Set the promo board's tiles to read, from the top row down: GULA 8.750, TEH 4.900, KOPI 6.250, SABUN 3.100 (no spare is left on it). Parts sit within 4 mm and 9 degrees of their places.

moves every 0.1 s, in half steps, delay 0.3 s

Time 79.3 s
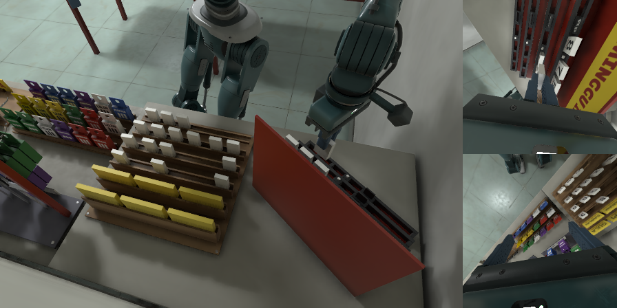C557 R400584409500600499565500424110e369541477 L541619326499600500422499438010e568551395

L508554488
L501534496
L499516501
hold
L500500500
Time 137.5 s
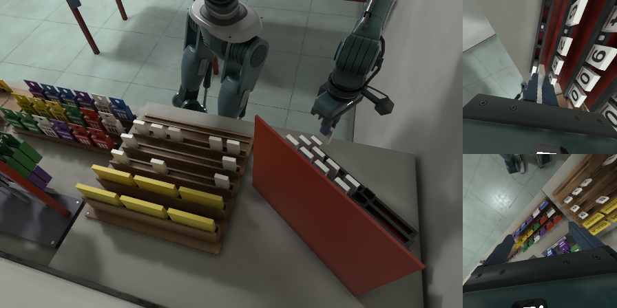C557 R400584409500600499565500424110e369540477 L551643352499600501421500439010e580575421

L501538499
L499516501
L500504500
hold
hold
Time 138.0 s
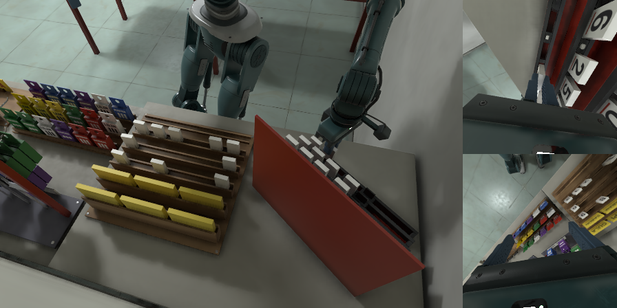C557 R400584409500600500565500424110e369540477 L555659351500600500421500439010e579579418

hold
L500500500
L500504500
L500508500
L500512500
L500512500
L500512500
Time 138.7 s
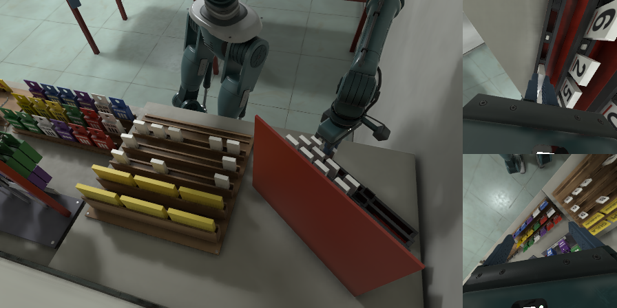C557 R400584409500600500565500424110e369540477 L555660351500600500421500439010e579579418

L500512500
L500512500
L500508500
L500504500
L500502500500500500517
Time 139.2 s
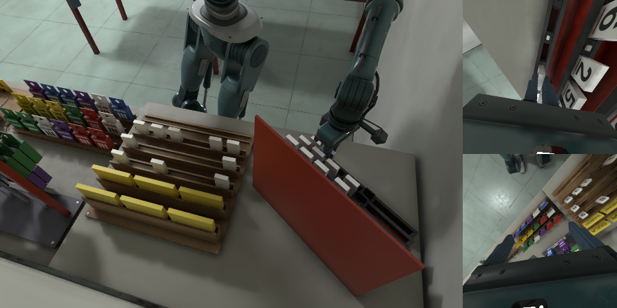C557 R400584409500600500565500424110e369540477 L555663351500600500421500439010e579580417

hold
hold
hold
hold
hold
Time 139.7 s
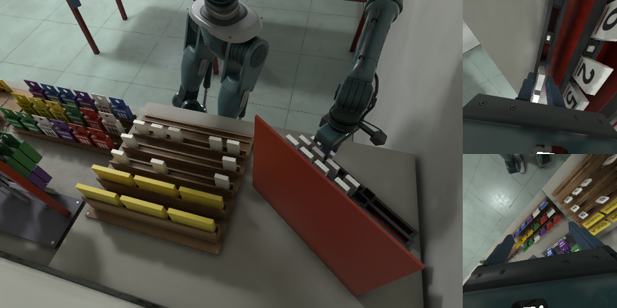C557 R400584409500600500565500424110e369540477 L555664351500600500421500439027e579580416

L500486500
L499468499e503494511
L497440500e505486518
L493416502500500500507e505482521
L484400502500496500500e503478514
L472398504500490500500e502482507
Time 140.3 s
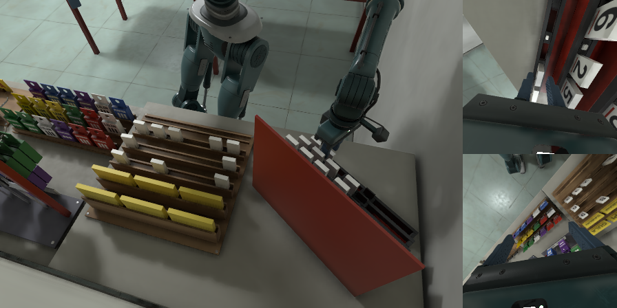C557 R400584409500600500565500424110e369541477 L555660351500600500421500439027e579580417

L452406507500482500500
L431420509500476500500
L410452511501470499500
L396484512503464500500e491502451
L391514513501462501500
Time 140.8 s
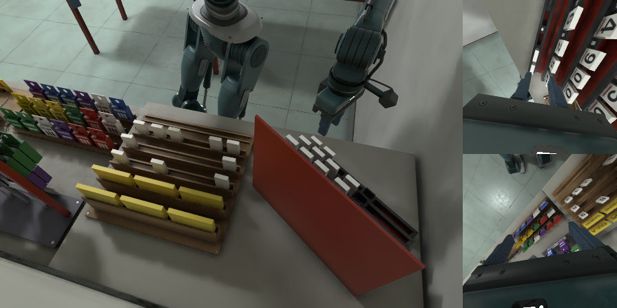C557 R400584409500600500565500424110e369541477 L547635352500600499427499432034e580575421

L393530515500462500500
L396540515500464500500
L397544516500468500500e469504422
L399546515500472500500e459508415
L399544515499478501500
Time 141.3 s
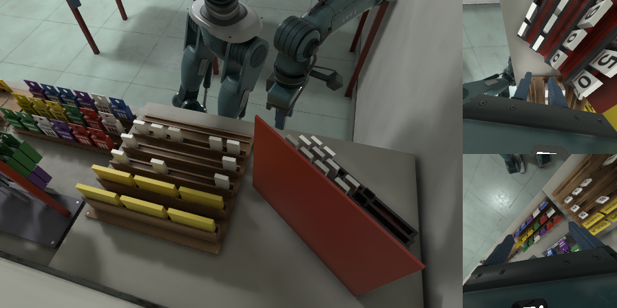C557 R400584409500600500565500424110e369540477 L520634356501600500452500412034e577574407

L399546515500484503500
L404548514
L413544511500496500500
L428540509
L452532507
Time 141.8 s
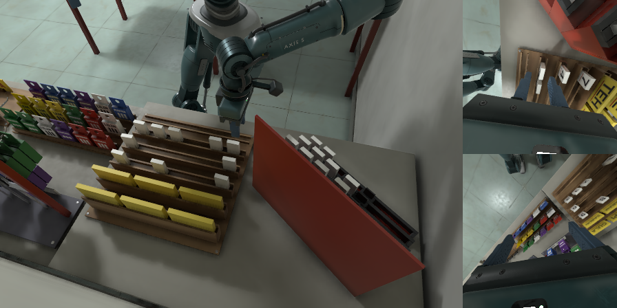C557 R400584409500600499565500424110e369540477 L493647360500600500471500404034e565574384

L475522504
L490510502
L500504500
hold
hold
